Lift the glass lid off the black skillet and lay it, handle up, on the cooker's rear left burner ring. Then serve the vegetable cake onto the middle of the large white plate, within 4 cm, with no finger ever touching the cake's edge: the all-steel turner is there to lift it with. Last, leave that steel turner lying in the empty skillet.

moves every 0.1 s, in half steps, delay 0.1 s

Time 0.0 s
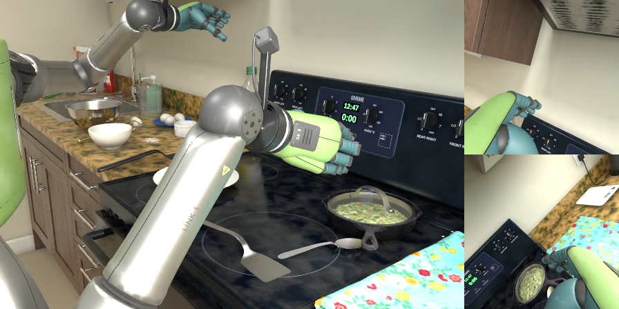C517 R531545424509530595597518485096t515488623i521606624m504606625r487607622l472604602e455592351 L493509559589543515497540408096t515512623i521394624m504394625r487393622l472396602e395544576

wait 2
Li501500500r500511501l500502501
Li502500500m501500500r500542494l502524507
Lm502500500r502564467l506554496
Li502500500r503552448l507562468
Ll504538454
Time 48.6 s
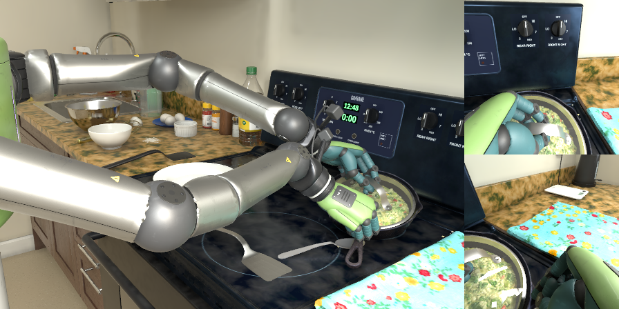C517 R568605465534583544579499439000t521544580i518541622m506543574r490540566l478538559e477566393 L575592489548578459429507430000t516454622i524444624m506457622r490457556l478458551e461535528

Ri494529507
Ri494531507
hold
Ri494532507
Ri494532507
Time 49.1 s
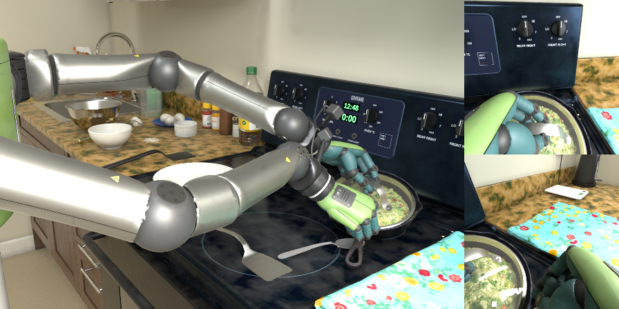C517 R568605465534583544579499439000t521544580i518543622m506543574r490540566l478538559e477566393 L575592489548578459429507430000t516454622i524444624m506457622r490457556l478458551e461535528

Ri494533507
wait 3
Ri494531506
hold
Ri494530506
Ri494529506
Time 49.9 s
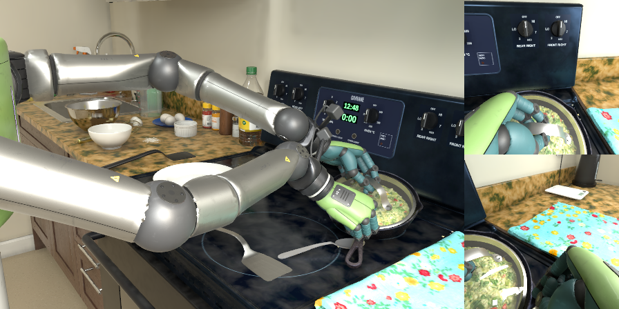C517 R568605465534583544580499439000t521544580i518543623m506543574r490540566l478538559e477566393 L575592489548578459429507430000t516454622i524444624m506457622r490457556l478458551e461535528

Ri494530506
L504454497
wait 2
Ri494530506
hold
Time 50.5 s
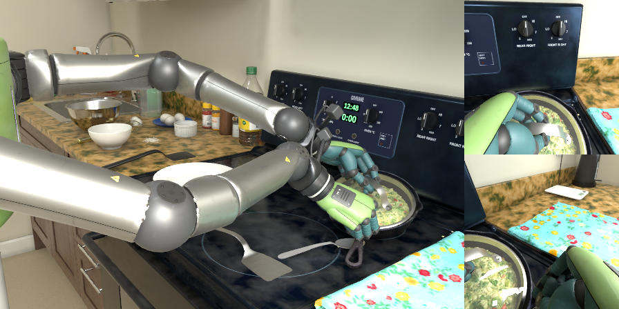C517 R568605465534583544579499439000t521544580i518543622m506543574r490540566l478538559e477566393 L575592489548578459429507430000t516454622i524444624m506457622r490457556l478458551e461535528

hold
Ri494530508
Ri494528508
Ri494527508
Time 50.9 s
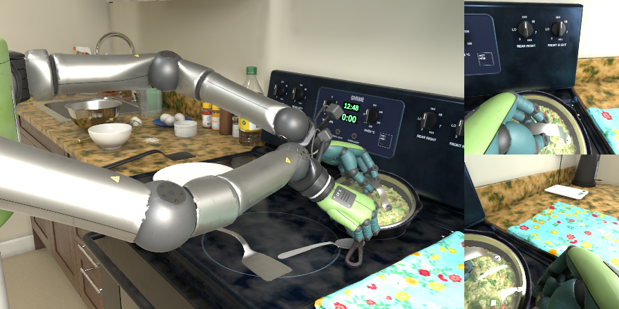C517 R568606465534583544579499439000t521544580i518543621m506543574r490540566l478538559e477566393 L575591489548578459429507430000t516453622i524445624m506457622r490457556l478458551e461533528

Ri495526507 Li496516493m499510494
Ri495523506 Lt504473483i495518492m499507496
Ri495524507
Ri494528508
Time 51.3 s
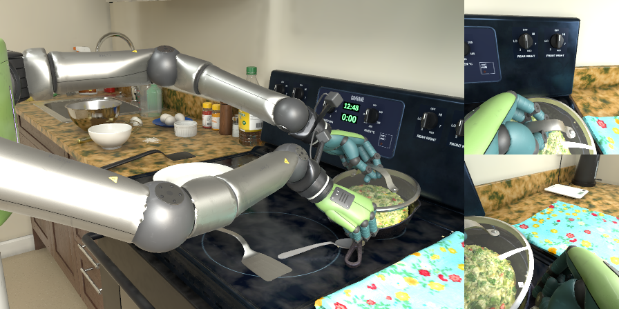C517 R567606465534583543579499439000t521544580i519542620m506543574r490540566l478538559e476566393 L575585488550576459429508430000t516449620i524444624m505460620r490457556l478458551e460532528

Ri495520508 L504514501i495518491
Ri496519508 Li496519491
Ri496518507 Lm499506496
Ri496518507 Lt505473482i503519492
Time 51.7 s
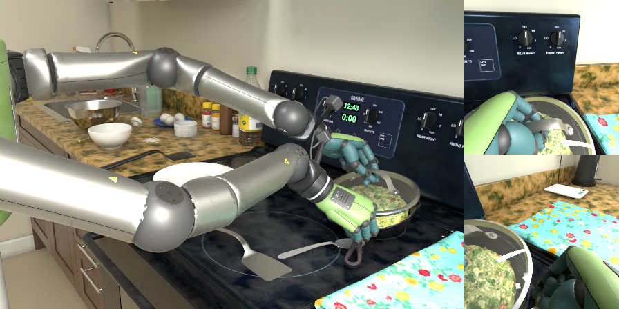C517 R567606464534583543579499439000t521544580i519540620m506543574r490540566l478538559e476566393 L575587488549577459429508430000t515449620i517442625m505461619r490457556l478458551e461533528

Ri496516506
hold
Lt505474483
Ri496517506 Lt505474484
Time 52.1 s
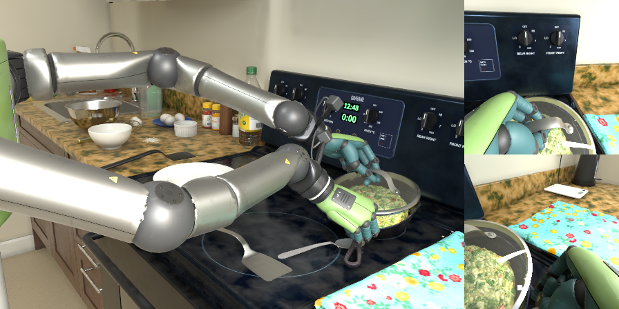C517 R568606464534583543579499439000t521544580i519538620m506543574r490540566l478538559e476566393 L575587488549577459429508430000t516448620i522442625m505461619r490457556l478458551e461533528

R493546505 L503498504498500500500i498519491m499506497
R492538503 L503496506
R492530503i496518508 L503492510496500501500
R494522501i496517507 L504488512494500499500i499520491
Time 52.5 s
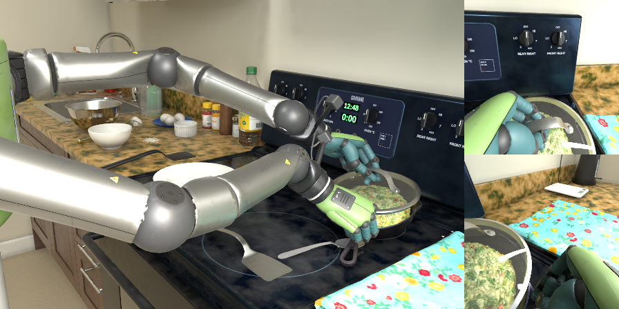C517 R567607465533584543579500439000t521544580i519538619m506543574r490540566l478538559e476566393 L575586489549576458429507430000t516448620i521442625m505461619r490457556l478458551e460533529

R496516499 L504486516492500499500m499505497
R499514496i497513505 L504486516492500501500
R499516494i497514506 L504486514492500501500t506474483e495490509
R497520492i497514506 L502488512492502501500m499505498e495490509
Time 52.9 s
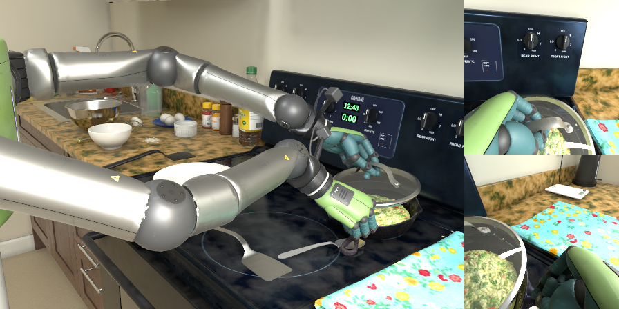C517 R567604466533584544580500440000t521544580i519539619m506543574r490540566l478538559e477565393 L576583492549574454429503429000t516448620i520442625m505461619r490457556l478458551e459531531

R499520494i497513506 L501492510e497494506
R501518496 L503494508498500500500
R502516498i497512506 Li500521490
R502512500
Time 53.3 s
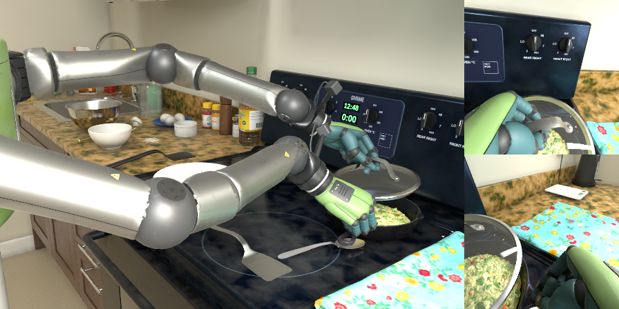C517 R567603466533584543579500439000t521544580i519538620m506543574r490540566l478538559e477565393 L576582494549572451429500430000t516448620i520442625m505461620r490457556l478458551e459531532

R505510503 L500498500m499504498
R505508505
R505506505i497512505
R505506505i497512504
